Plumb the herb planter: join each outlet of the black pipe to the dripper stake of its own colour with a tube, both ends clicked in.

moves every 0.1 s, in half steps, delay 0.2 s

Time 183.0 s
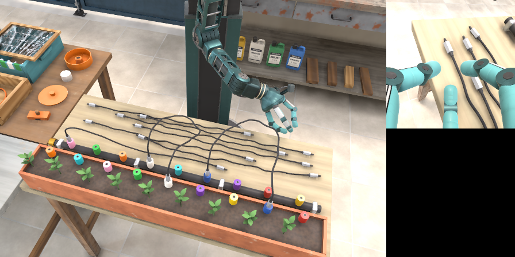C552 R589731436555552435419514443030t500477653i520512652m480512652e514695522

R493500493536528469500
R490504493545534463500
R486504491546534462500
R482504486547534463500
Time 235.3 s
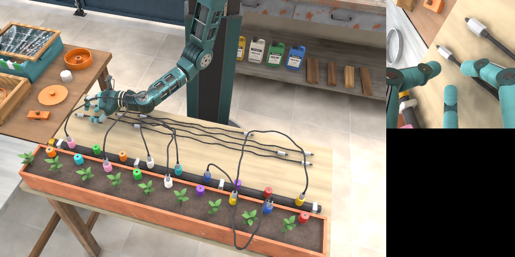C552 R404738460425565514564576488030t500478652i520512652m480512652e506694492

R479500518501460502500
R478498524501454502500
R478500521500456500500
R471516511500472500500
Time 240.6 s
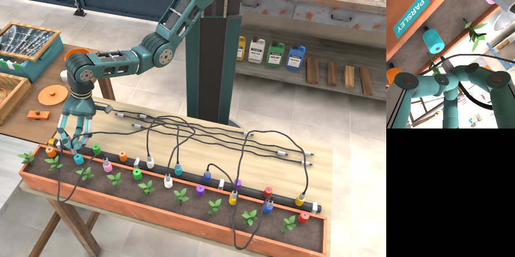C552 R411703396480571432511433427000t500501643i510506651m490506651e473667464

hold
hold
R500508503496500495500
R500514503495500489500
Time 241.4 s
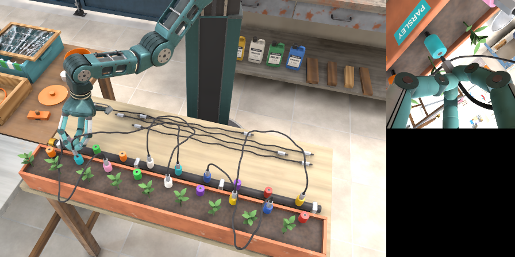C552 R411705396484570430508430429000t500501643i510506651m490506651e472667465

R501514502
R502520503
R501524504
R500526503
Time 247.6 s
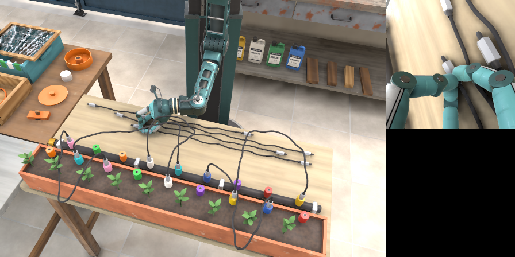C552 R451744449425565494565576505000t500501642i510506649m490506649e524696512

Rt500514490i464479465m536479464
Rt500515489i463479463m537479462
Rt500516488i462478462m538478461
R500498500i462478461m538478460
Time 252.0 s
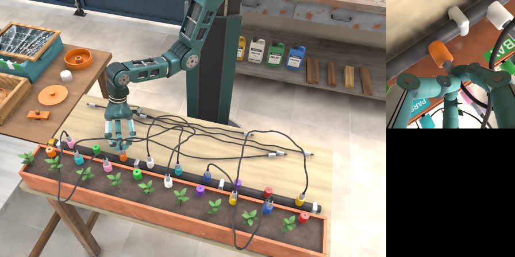C552 R441727411507562422534425443003t500504641i510506651m490506651e494689485

R501512502504500499500t500516487i459476454m542476454
R501500502500500500500t500503498i472484477m528484477
R500498503t500481509i499499498m501499498
R500494510t500473511i509505502m491505502
R497486540i510506502m489506502
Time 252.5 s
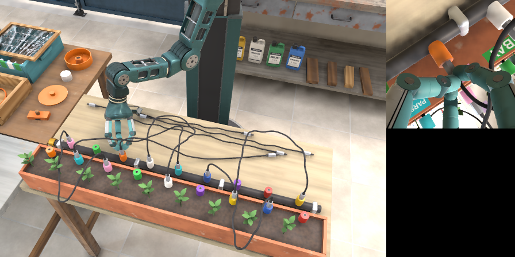C552 R441727411508562422534425444002t500504642i510506651m490506651e494689485

R498474568499500498500i510506502m490506502
R513458579490510490500i504502501m496502501
R534450577479524478500
R557446558470534465500
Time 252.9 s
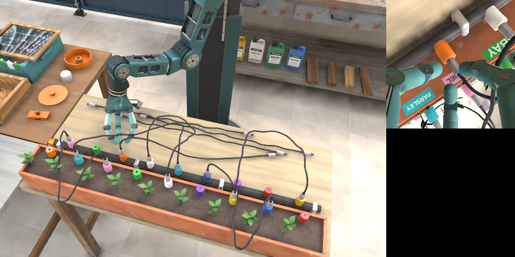C552 R440724419508562422533424444028t500478652i519511653m480511653e495691489

R573446536465538456500
R583450519468538449500
R589454510470536442500
R592460505475532439500
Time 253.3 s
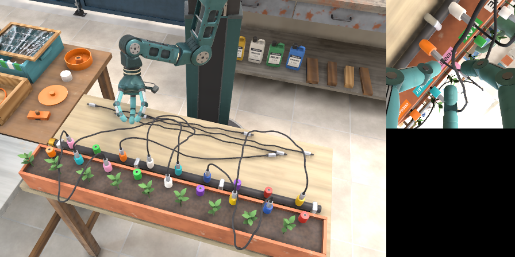C552 R451712431500544410502410456030t500477653i520512653m480512653e508695500

R593468502480526435500
R594480496485522432500
R593494492494518430500
R592506490503512429500
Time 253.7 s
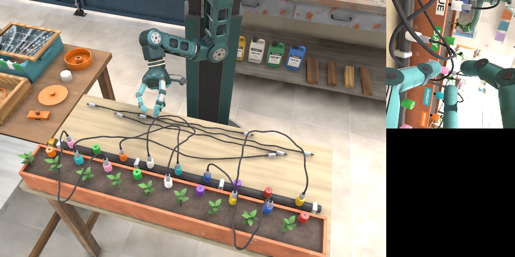C552 R471703432492528404454414479030t500477653i520512653m480512653e524697507

R589514493508508430500
R586524492517504431500
R584532493525500432500
R584538496530496436500
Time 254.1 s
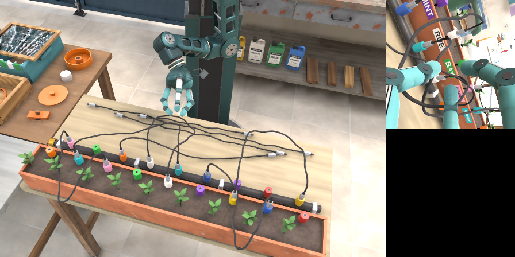C552 R491703430496531405415449487030t500477653i520512653m480512653e534696512

R583542502534494438500
R581544506540496439500
R582546507544496441500
R580548508547496446500
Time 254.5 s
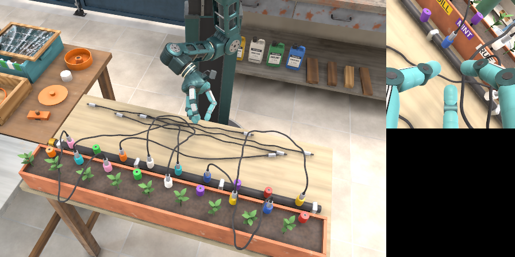C552 R510711430516548414402498480030t500477653i520512653m480512653e534695516

R579550510550496449500
R579550510551498451500
R580550508555498453500
R581550503557498456500
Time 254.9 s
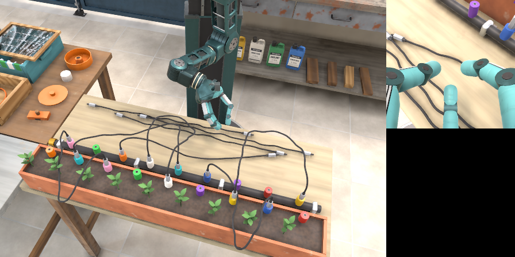C552 R528722432542562433411544486030t500477653i520512653m480512653e532695518

R580550494556498462500
R577546474548498470500
R569538452538500480500
R549520442522500489500
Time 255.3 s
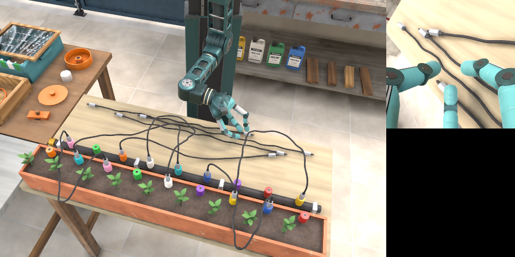C552 R547733433564566461432572510030t500477653i520512653m480512653e526696515

R530504443
R513498463
R502498486
hold
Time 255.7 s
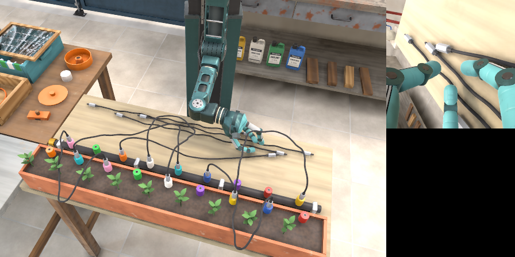C552 R558738422571565474439576523030t500477653i520512653m480512653e521697503

hold
R526500491498502501500
R549504482
R549514482
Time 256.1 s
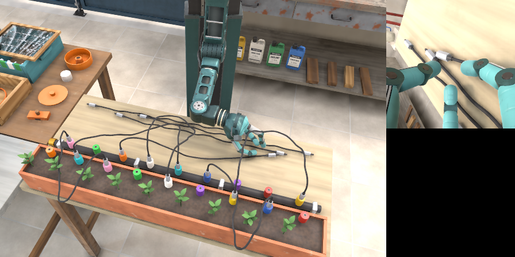C552 R559738420571565473439576523030t500477653i520512653m480512653e521697502

R537524486
R524520492499502498500
R511510495499500498500
R502506486500490500500
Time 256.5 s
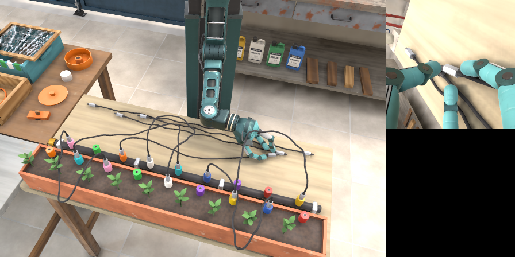C552 R568741417571565473439576523030t500477653i520512653m480512653e521696499

R501506477498484501500
R500506480498488501500
hold
hold
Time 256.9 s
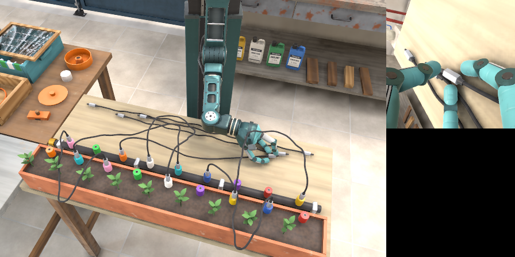C552 R570742414573565477438576519029t500477653i520512653m480511653e521696493

hold
R503510500501508502500
R504514502501514502500
R504514502500512503500
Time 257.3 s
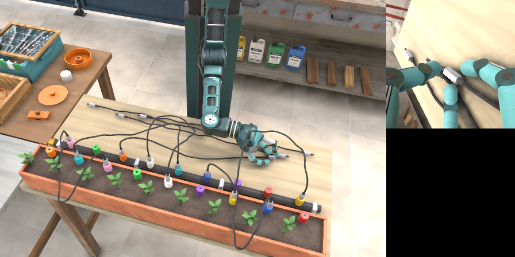C552 R570742413573565478438576518029t500477653i520512653m481511652e521695490

Rt500503500i497498500m500500502
Rt500504499i495497498m501499500
R503512498t500513495i484491492m511494495
Rt500502500i498499500m498501502
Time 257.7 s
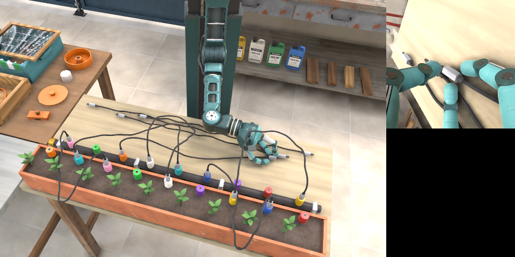C552 R570743414571565474439576523026t500478653i520511653m484509651e521696494

R500510497t500502501i500500502m498501503
Ri504502502m495503503
R502510499t500504498i495497497m502499500
R502510499500500500500t500506497i492495496m504498499
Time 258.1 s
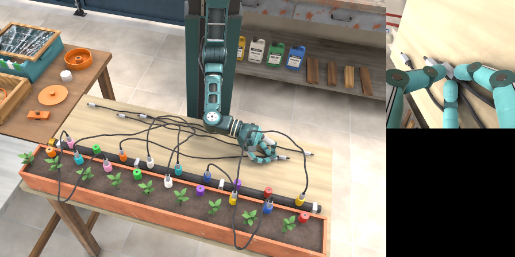C552 R570744414571565474439576523013t500484652i513508651m489506649e521696494

Rt500504498i493496497
Rt500503499i494496497
Rt500502499i493496497m504498499
Rt500503499i492495496m505497498
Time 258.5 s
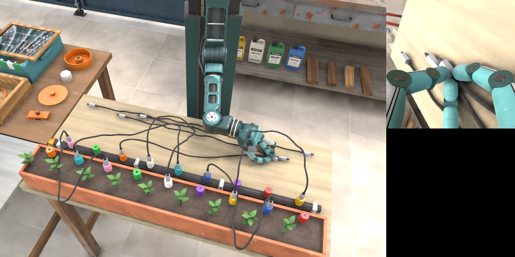C552 R570744414571565474439576523006t500490650i511506650m491505648e521696494

Rt500503499i491495496m506496498
Rt500503499i490494495m507496497
Rt500504499i489493494m509495496
Rt500505498i487493493m510494495
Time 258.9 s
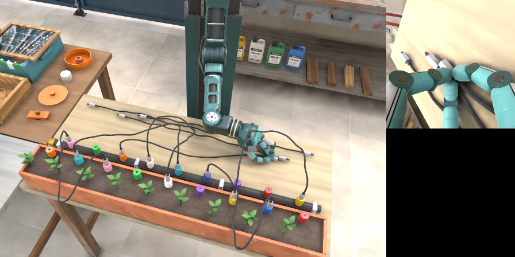C552 R570744414571565474439576523004t500492649i510506650m491505649e521696494

Ri486492492m512493494
Rt500506497i485491491m513493493
Rt500507497i484491490m514492492
Rt500507496i483490489m515491491
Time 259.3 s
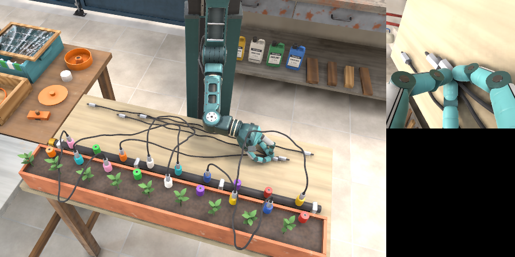C552 R570744414571565474439576523002t500494649i510505651m491505649e521696494

Rt500508495i482489488m516491490
Rt500509495i481489487m517490489
Rt500509494i480488486m518489488
Rt500510494i479488485m519489487
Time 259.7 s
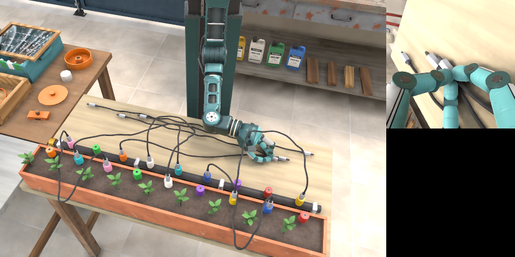C552 R570744414571565474439576523001t500495648i509505651m491505650e521696494

Rt500510494i478487484m520488486
Rt500511493i477487483m521488485
Rt500511493i477487483m521488485
Rt500512493i476486482m522487484
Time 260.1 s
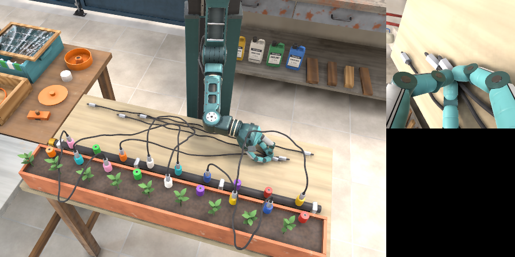C552 R570744414571565474439576523000t500496648i509505651m492505649e521696494

Rt500513492i475486481m523487483
Rt500514491i475485480m524486482
Ri474485479m525486481
Rt500515490i473484478m526485480
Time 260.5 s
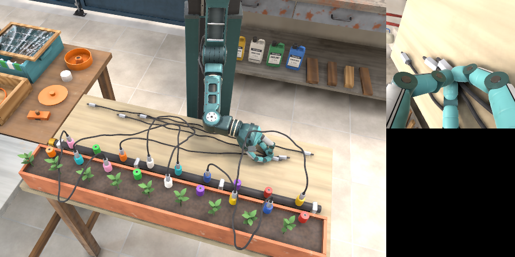C552 R570744414571565474439576523000t500496648i508505651m492505650e521696494

Rt500516489i472484476m527485478
Ri472484476
Rt500517488i471483475m528484476
Rt500518488i470483474m529483476
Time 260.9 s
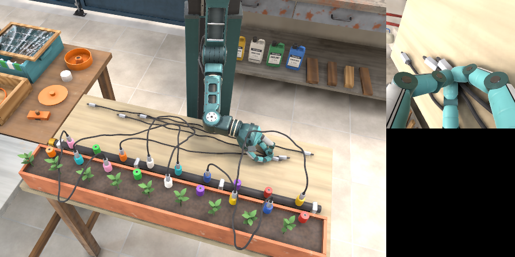C552 R570744414571565474439576523000t500497648i508504650m492505650e521696494

Rt500504498i486492491m513493492
Rt500519486i468482471m530482473
Rt500531471i458476447m541476449
hold
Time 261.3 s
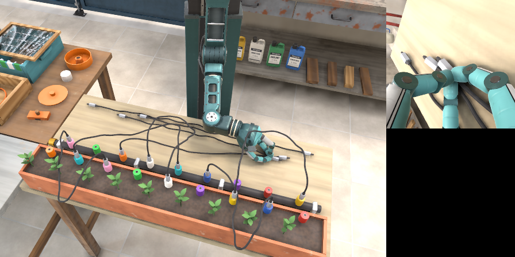C552 R570744414571565474439576523000t500496648i508504650m492505650e521696494

Rt500530472
Rt500528475
Rt500528475i458476448m541476450
hold
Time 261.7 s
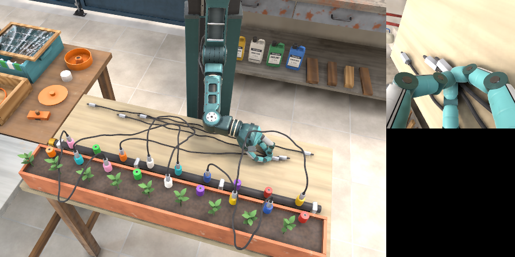C552 R570744414571565474439576523000t500499646i507504650m492504649e521696494

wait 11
R502502496
R501498494
R501498494
hold
hold
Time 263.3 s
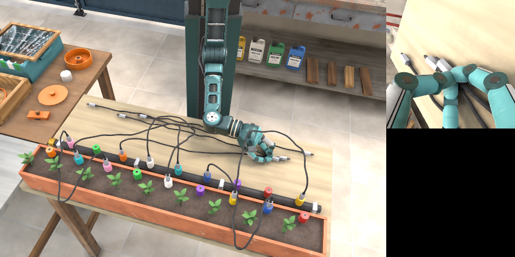C552 R570744413571565474439576523000t500499646i507504650m492504650e521696494

hold
hold
hold
hold
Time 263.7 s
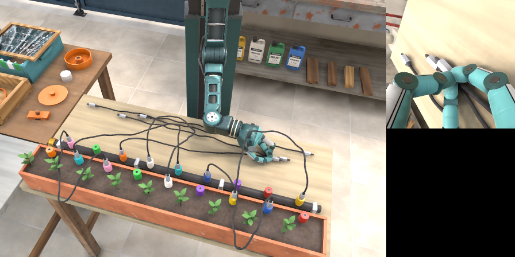C552 R570744413571565473439576523000t500499646i507504650m492504650e521696494

hold
hold
hold
hold
hold
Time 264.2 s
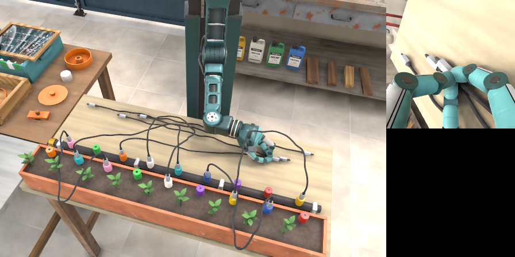C552 R570744413571565473439576523000t500499646i507504650m492504650e521696494

hold
R498496494
R496494488
R494494482
R495498479
R494502482
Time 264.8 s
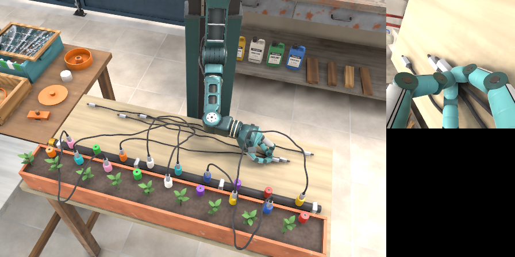C552 R570743412571565473439576523000t500499646i507504650m492504650e521696493

R496506488
R498506494
R499506498
hold
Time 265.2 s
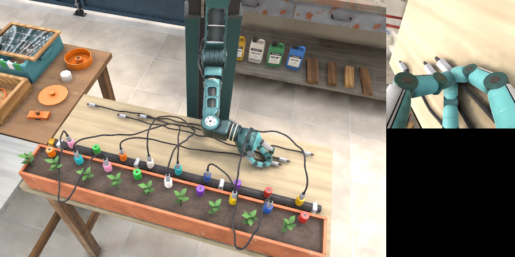C552 R569744408571565474439576523000t500499646i507504650m492504650e521695489

R500502500
hold
hold
hold
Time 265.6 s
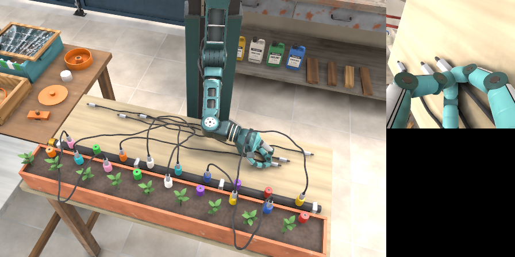C552 R568744408571565473439576523000t500499646i507504650m492504650e521695488

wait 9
R500494500t500526478i460477453m539477455
R500490500t500513491i472484476m527484477
Rt500490503i499499497m501499498
Rt500479506i512507502m488507503
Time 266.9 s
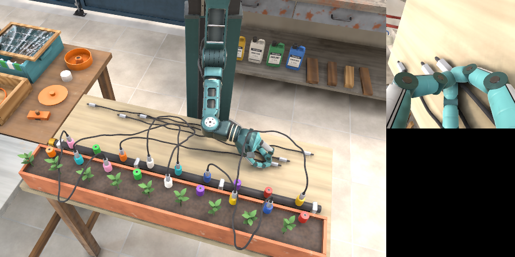C552 R568744408571565473439576523000t500499646i507504650m492504650e521695489

Ri514508502m486508503
Ri512507503m489507503
Ri505503501m496503501
Ri501500500
